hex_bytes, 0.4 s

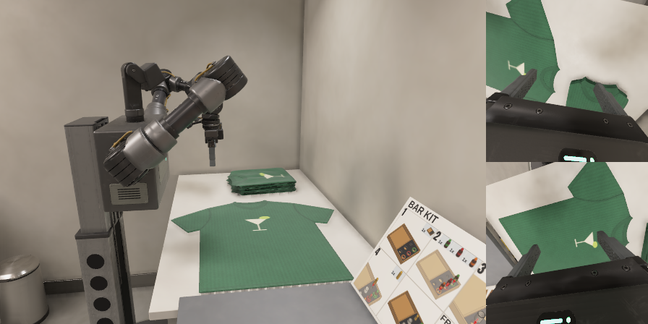R -123 345 1260, 0 100 0, -10 0 100, 110. L -155 390 1684, 2 97 -25, -12 25 96, 110. Base. Camera 1470, 0 27 96, 100 2 0

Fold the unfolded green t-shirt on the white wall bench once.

8008008008008008000008C861CAADC2783E829000800800800
